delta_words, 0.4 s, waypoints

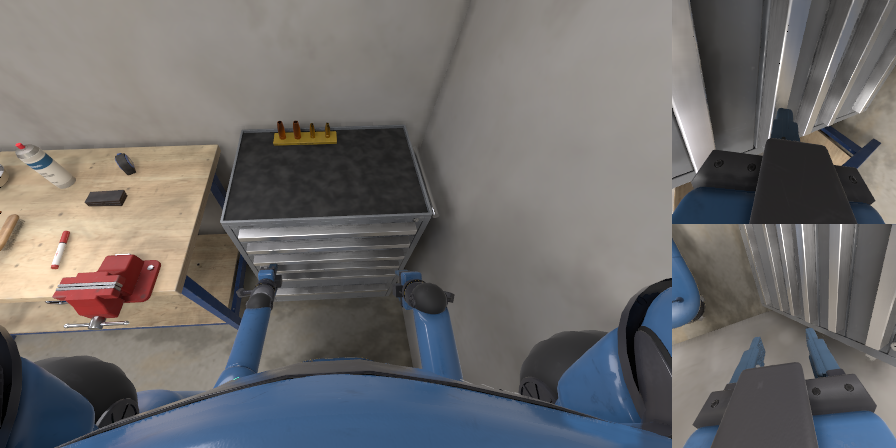R 200 771 282, -2 88 48, -4 -48 88, 60. L -239 924 404, -4 58 81, 3 81 -58, 0. Base. Camera 1657, 0 84 55, 100 0 0

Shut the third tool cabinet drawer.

R away 1 tipaway 0 L down 1 away 4 tipaway 0 B500500500
